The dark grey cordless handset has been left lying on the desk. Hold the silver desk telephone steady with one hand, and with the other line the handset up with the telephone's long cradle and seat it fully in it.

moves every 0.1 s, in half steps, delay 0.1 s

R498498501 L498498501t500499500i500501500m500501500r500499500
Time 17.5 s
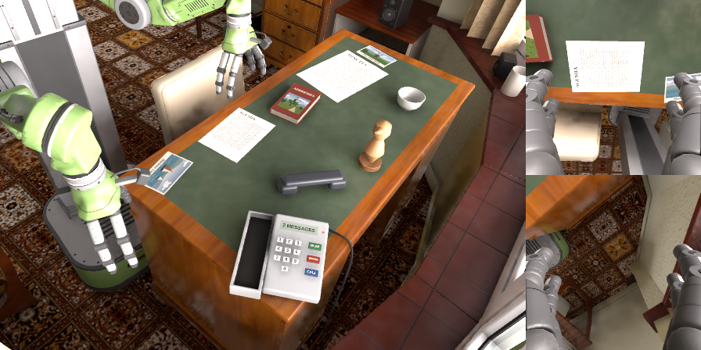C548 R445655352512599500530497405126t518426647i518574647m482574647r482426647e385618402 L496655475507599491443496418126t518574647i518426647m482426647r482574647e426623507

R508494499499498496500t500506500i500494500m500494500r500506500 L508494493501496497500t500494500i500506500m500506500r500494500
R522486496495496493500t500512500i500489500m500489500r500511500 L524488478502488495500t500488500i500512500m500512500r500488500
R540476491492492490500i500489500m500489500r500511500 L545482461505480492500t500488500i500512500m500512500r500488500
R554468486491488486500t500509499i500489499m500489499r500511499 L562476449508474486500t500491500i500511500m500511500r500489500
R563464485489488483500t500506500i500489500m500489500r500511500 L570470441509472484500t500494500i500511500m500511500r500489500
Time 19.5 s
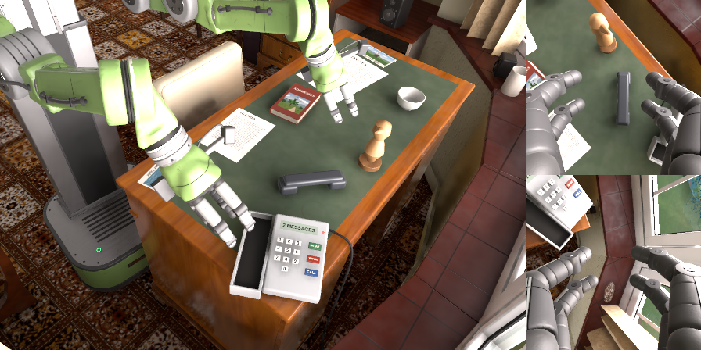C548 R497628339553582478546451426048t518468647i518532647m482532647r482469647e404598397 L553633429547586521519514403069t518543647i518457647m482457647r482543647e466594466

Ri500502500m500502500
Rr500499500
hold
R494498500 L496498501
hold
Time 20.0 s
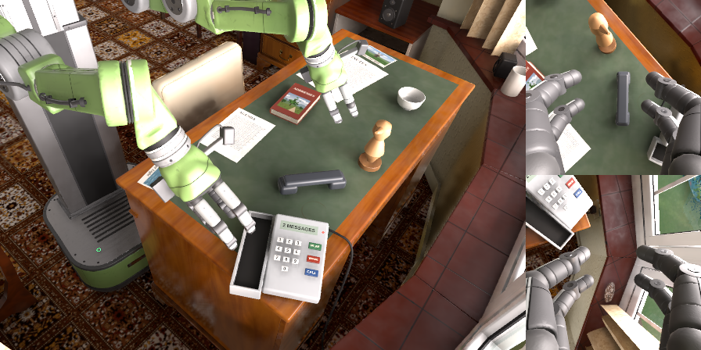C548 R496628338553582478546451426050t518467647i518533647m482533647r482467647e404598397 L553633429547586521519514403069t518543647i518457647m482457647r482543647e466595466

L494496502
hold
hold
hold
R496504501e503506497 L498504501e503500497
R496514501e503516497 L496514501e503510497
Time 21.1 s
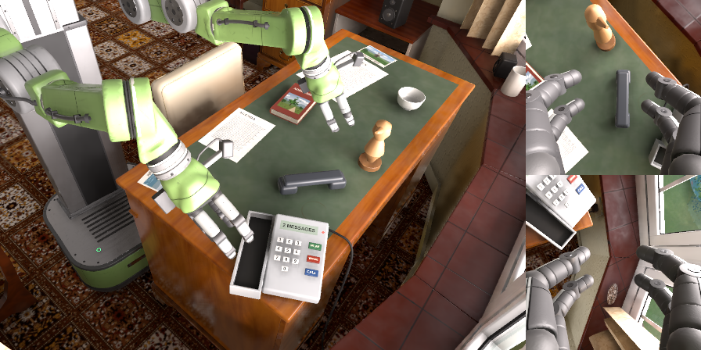C548 R496638338553582478546451426050t518467647i518533647m482533647r482467647e404610397 L553643429547586521519514403069t518543647i518457647m482457647r482543647e466605466

R496550501e500544500 L496550501e503546497
R496544501e501540497 L496542501e503542497
R496540501e501538497 L496540501e503542497
R496542501e501540497 L496542501e505542496
R496542501e502540499 L496542501e505542496
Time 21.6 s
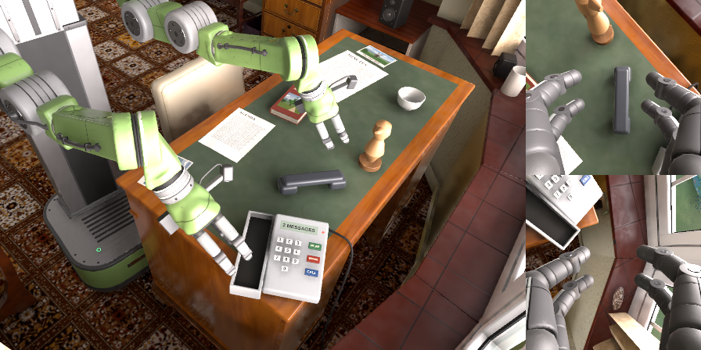C548 R496651338553582478546451426050t518467647i518533647m482533647r482467647e404622397 L553656429547586521519514403069t518543647i518457647m482457647r482543647e466617466

R496542501e502540499 L498542501e505542496
R496542501e502540499 L498542501e505542496
R497542503e502540499 L496542501e503542497
R496542501e502538499 L496540501e503540497
R496536501e501534497 L496536501e503536497
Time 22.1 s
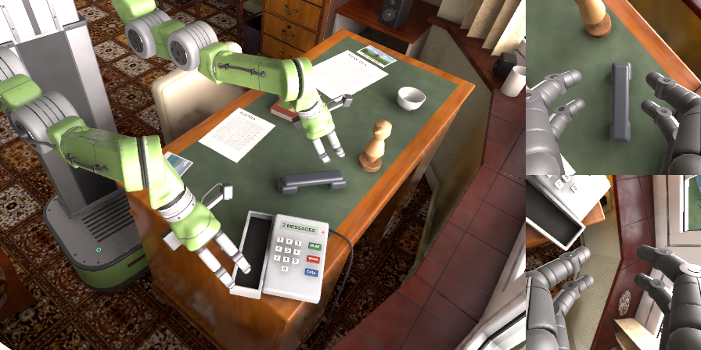C548 R496664338553582478546451426050t518467647i518533647m482533647r482467647e404634397 L553669429547586521519514403069t518543647i518457647m482457647r482543647e466629466

R496536501e501534497 L496534501e503536497
R498536501e502534499 L496536501e503538497
R498538501e501536497 L498538501e505538496
R496540501e501538497 L498540501e505540496
R496540501e500538500 L499540503e503540497
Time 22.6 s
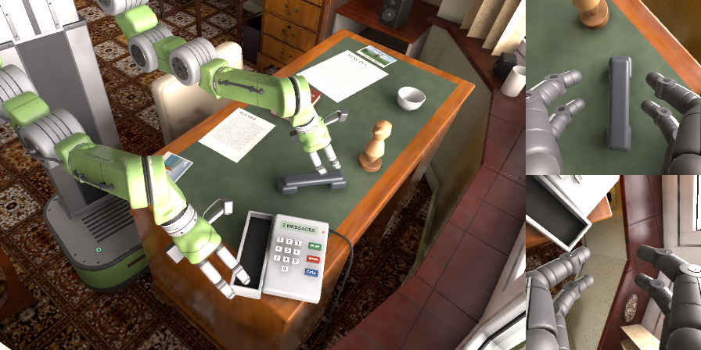C548 R496673338553582478546451426050t518467647i518533647m482533647r482467647e404645397 L553678429547586521519514403069t518543647i518457647m482457647r482543647e466640466

R496534501e502534499 L497534503e503536497
R496524501e503528497 L496524501e503530497
R496514501e503516497 L496514501e505518496
Le503508497
hold
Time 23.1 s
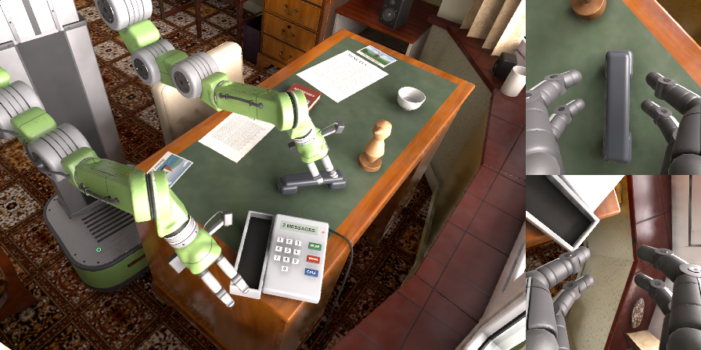C548 R496680338553582478546451426050t518467647i518533647m482533647r482467647e404651397 L553686429547586521519514403069t518543647i518457647m482457647r482543647e466647466

hold
hold
hold
R498510501 L497512499t500496500i500504500m500504500r500496500
R498520501 L497524499t500495500i500505500m500505500r500495500
R498528501 L498536501i500505500m500505500r500495500
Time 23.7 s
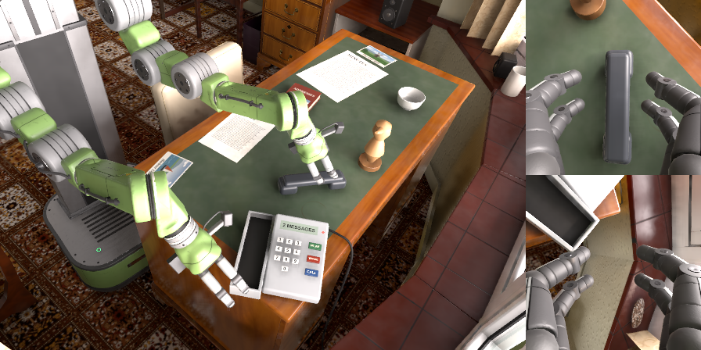C548 R496682338553582478546451426050t518467647i518533647m482533647r482467647e404652397 L553688429547586521519514403064t518540647i518460647m482460647r482540647e466648466

R499532503 L498540501t500497500i500505500m500505500r500495500
R499530503 L496536501t500489498i500516498m500516498r500484498
R496526501 L496528501500502500500t500496499i500505499m500505499r500495499
R496520501 L496520501t500485497i500520496m500520496r500480496
R496518501 L498514501t500498501i500500501m500500501r500500501
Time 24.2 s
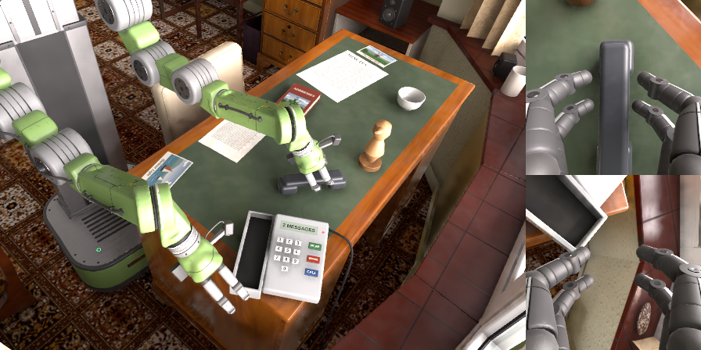C548 R496689338553582478546451426050t518467647i518533647m482533647r482467647e403656398 L553697429547586521518514403045t518532646i518471646m482471646r482529646e466652467

R498514501 L498506501t500494501i500505501m500505501r500495501
R498512501 Lt500493502i500505502m500497502r500504502
R496508501 Lt500491500m500501500r500499500
R496510501 L498502501t500489496i500517494m500518494r500481494
Rt500497500 Lt500479490i500532484m500535485r500464485
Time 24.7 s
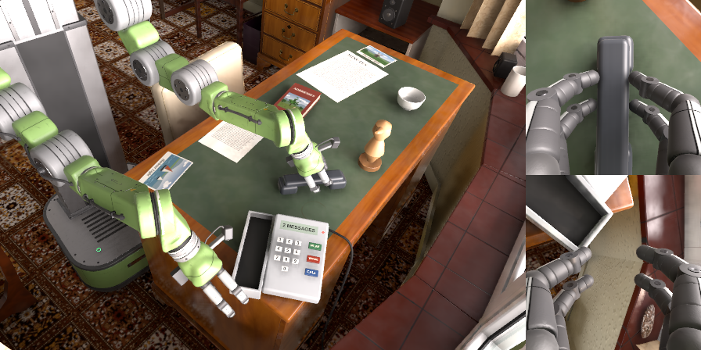C548 R496692338553582478546450426047t519470646i518533647m482533647r482467647e403657398 L553697429547586521518514403030t518523647i518477647m482473646r482527646e466652467

Rt500496501 Lt500472484i500542475m500543477r500456477
Rt500495501 Li500540477m500541478r500458477
R498504501498500501500t500494501 Lt500473486
Rt500493501 Lr500459478
L498500501
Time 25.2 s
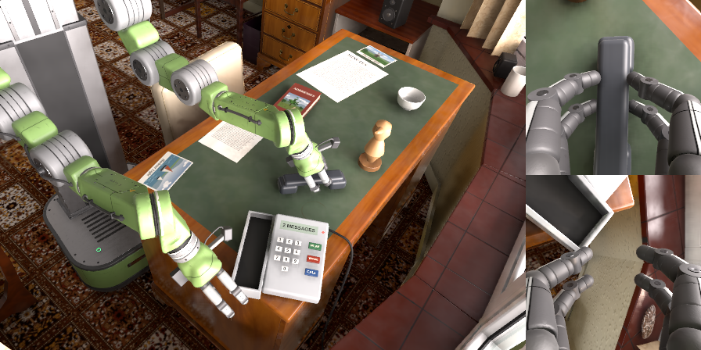C548 R496693338553582478546450426047t519470646i518533647m482533647r482467647e403657398 L553698429547586521518514403027t518521645i518478646m482476646r482524645e466652466

Rt500493502 L497490499t500474488
Rt500492502 L494474496
R497506503 L490446491500510500500t500477490i500537480m500538481r500463482
Rt500492501 L486428486500522500500t500474488i500540477m500541478r500459479
L481418479500540500500t500477490i500537480m500538481r500463482
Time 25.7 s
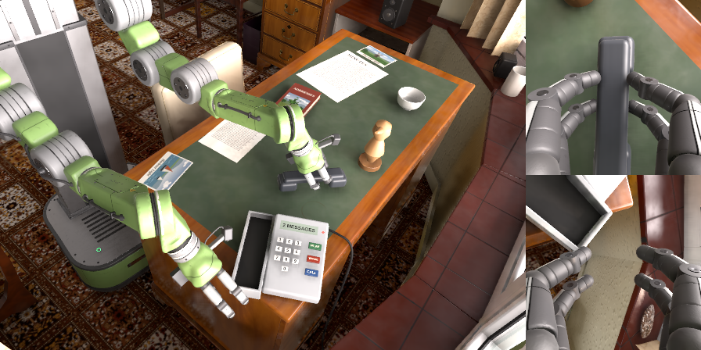C548 R496692338553582478546450426048t519469646i518533647m482533647r482467647e403657398 L552690427548586519513514402027t518521645i518478646m482476646r482524645e464650467

Rt499491501 L474416471500556500500t500474487i500541476m500541477r500459478
L465428460500562500500
Rt499490502 L459442449498564501500t500474488
Rt500490502 L451460439498564501500
Rt500489502 L448474432500564500500
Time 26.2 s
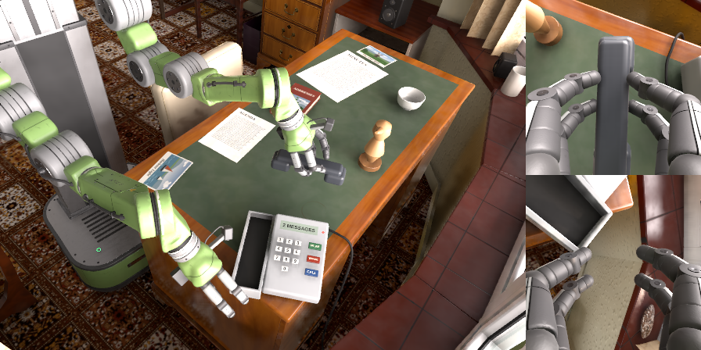C548 R496692338553582478546450426048t518469646i518533647m482533647r482467647e403657398 L544672416551586492462514408027t518521645i518478646m482476646r482524645e459649470

L447488428500564500500
Rt500489501 L447492428500566500500
Rt500489501 L446494431501566502500
L448494430499564503500
Rt500488501e502498499 L447496428498564501500e511494479
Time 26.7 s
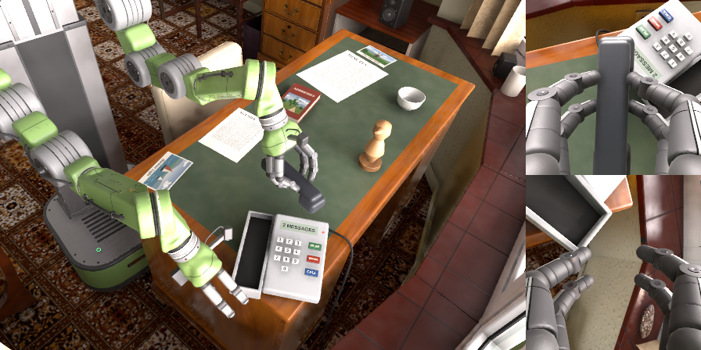C548 R496692338553582478546450426049t518468647i518533647m482533647r482467647e403657398 L530670396537586465417514446027t518521645i518478646m482476646r482524645e457649468

L446494426498566501500e513490473
L446496426500566500500
Rt500488501 L450502429500562500500
L450518431498554501500
L454534436499544503500
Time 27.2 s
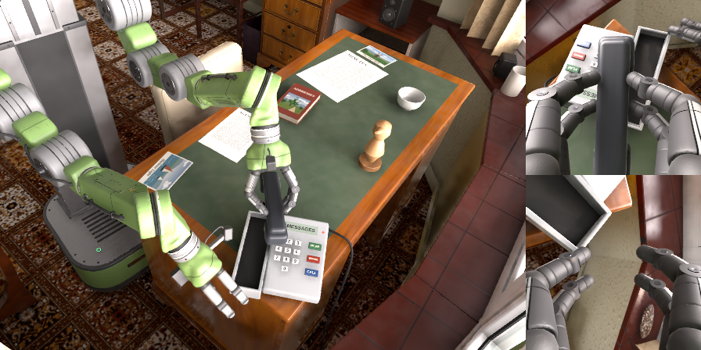C548 R496692338553581477546450426049t518468647i518533647m482533647r482467647e403657398 L514671374509586449401514505027t518521645i518478646m482476646r482524645e460645460

Rt500488501 L464550451501524502500
L473558468500508500500
L484552485
L493536494
L497516499
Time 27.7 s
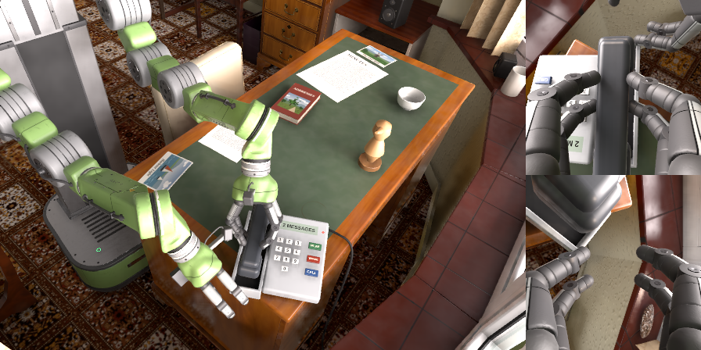C548 R496692338553581477546450426050t519467647i518533647m482533647r482467647e403657398 L508683366503586449402513516027t518521645i518478646m482476646r482524645e459649457

hold
hold
Lt500475488m500542476
Rt500489501
hold
L500496504
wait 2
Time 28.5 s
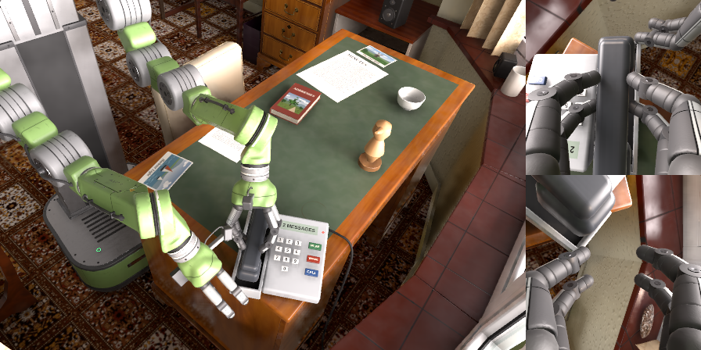C548 R496692338553581477546450426049t519468646i518533647m482533647r482467647e403657398 L508684366503586449402513516027t518521645i518478646m482476646r482524645e458650457

L498498501
Rt499489500
L498502501
L496510501501500502500
Rt500490501 L496516501
L498518501t500476489
Rt500490502 L499518503
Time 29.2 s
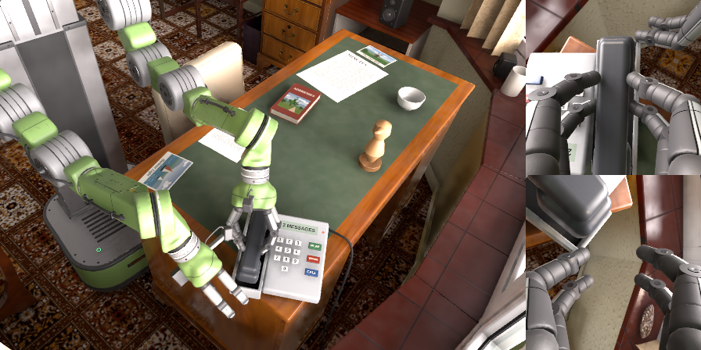C548 R496692338553582477546450426050t518467645i518533647m482533647r482467647e403657398 L508688366503586449402512516027t518521645i518478646m482476646r482524645e458651457

L497518503
L499516503
Rt500491502 L498516501
L498512501
L497510503
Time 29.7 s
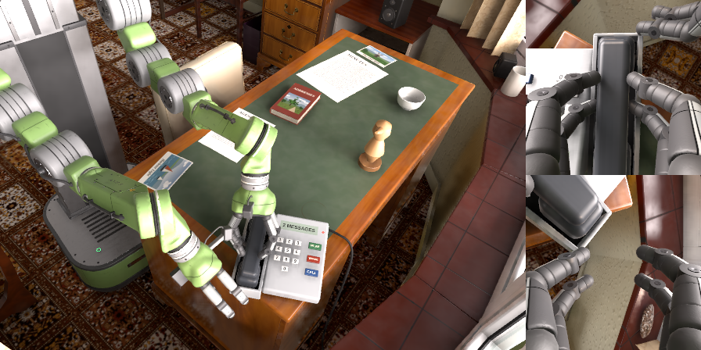C548 R496692338553582478546450426049t518468646i518533647m482533647r482467647e403657398 L508691366503586448402513516027t518521645i518478646m482476646r482524645e458653457

hold
L499510503
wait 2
L498504501t500487496i500523491m500524491r500477492
L498498501t500499500i500501500m500501500r500499500
Lt500501500i500499500m500499500r500501500
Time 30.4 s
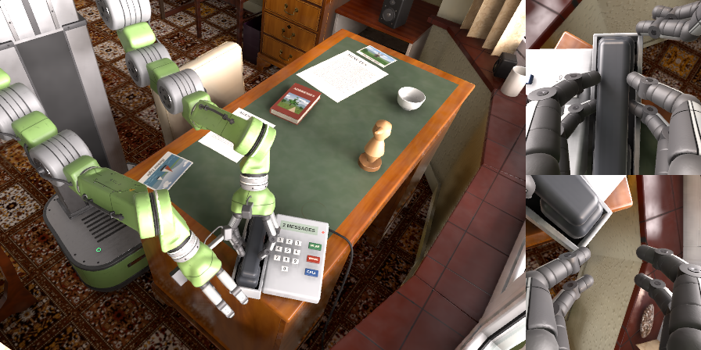C548 R496692338553582478546450427049t518468646i518533647m482533647r482467647e403657398 L508691366503586449402513516028t518522646i518478646m482475646r482524646e458653457

L498498501t500501500i500498500m500499500r500501500
R499498503t501491501 L499492503t500502500i500497500m500499500r500501500
R497484503 L499482503t500499500i500499500m500502500r500499500
R495466504 L497466503t500505500i500494500m500496500r500504500
R491448505t500493500i500504500m500504500r500496500 L492452507t500503500i500496500m500498500r500503500
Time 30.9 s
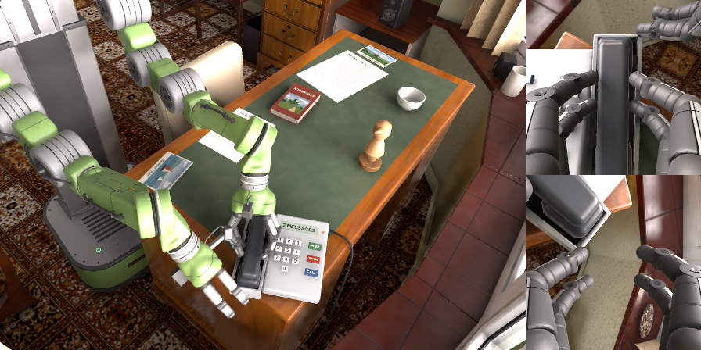C548 R496690338553582478546451426056t519461647i518533647m482533647r482467647e403656398 L508689366503586449402512516032t518524646i518476646m482473646r482527646e458651457

R480432510i500509500m500509500r500490500 L490438519t500509500i500490500m500492500r500509500
R464428518t499493499i500514500m500514500r500485500 L489430532t500503500i500496500m500497500r500503500
R444430528t499490500i500517500m500517500r500483500 L486428553t500508501i500492501m500493501r500507501e498494522
R432434535e488512502 L484430566t500511501i500489501m500489501r500510501e495496532
R437446532e477516507 L488444564t500516500i500484500m500484500r500516500e498496518
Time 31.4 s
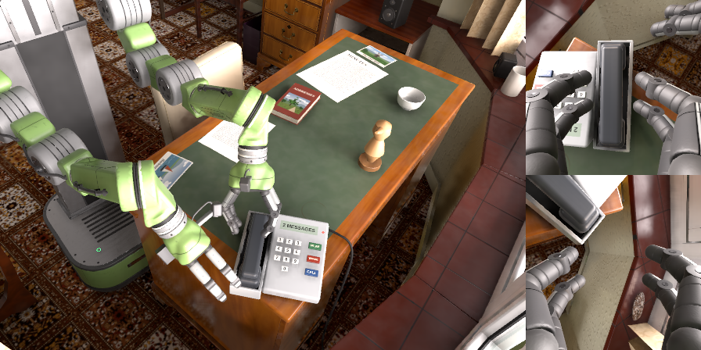C548 R488673342553582477546450427082t518450647i518548647m482548647r482452647e399658399 L505672374503586449402513516050t518533646i518467646m482466647r482534646e457648462

R449458524 L491458550t500518500i500482500m500482500r500518500
R471480513 L494480528t500518500i500481500m500481499r500519500
Lt500517500i500482500m500483499r500517500
hold
Lm500494500
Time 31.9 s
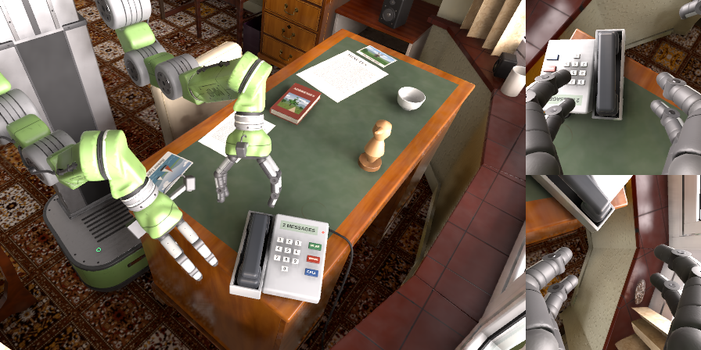C548 R479666347553582477546450427089t518447647i518553647m482553647r482448647e397659400 L504665383503586449402512516103t518560647i518441647m482441647r482560647e456648465

hold
R496496501
R496496501
R496496501 L496498501
R499496503
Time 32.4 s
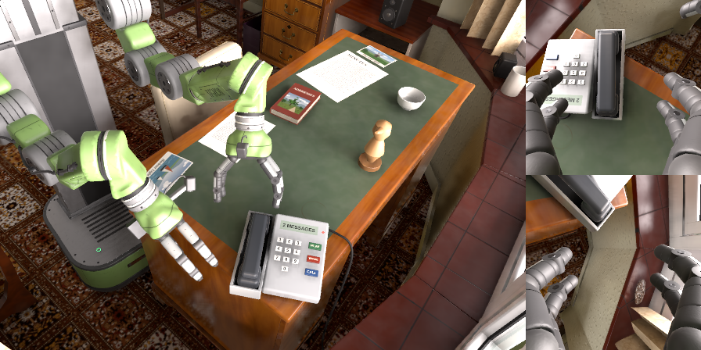C548 R479666347553582478546450427089t518447647i518553647m482553647r482448647e397659400 L504665383503586449402512516110t518563646i518437647m482437647r482563647e456648465

hold
hold
hold
hold
hold
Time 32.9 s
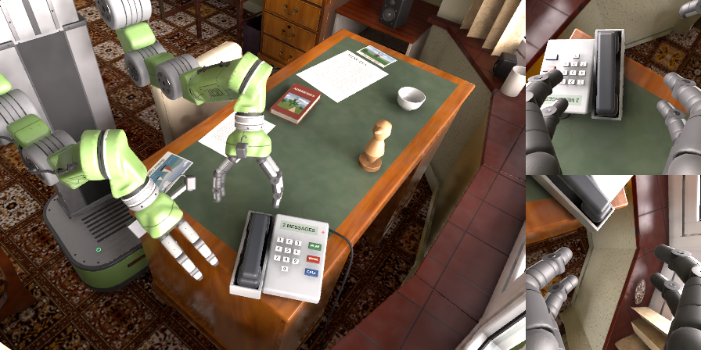C548 R479666347553582478546450427089t518447647i518553647m482553647r482448647e397659400 L504665383503586449402512516110t518563646i518437647m482437647r482563647e456648465

hold
hold
hold
hold
hold
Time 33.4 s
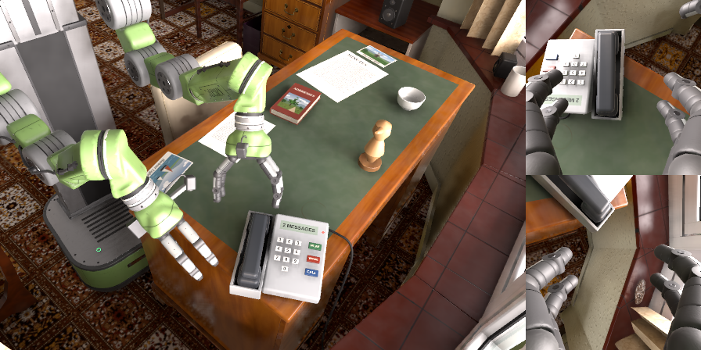C548 R479666347553582478546450427089t518447647i518553647m482553647r482448647e397659400 L504665383503586449402512516110t518563646i518437647m482437647r482563647e456648465

done
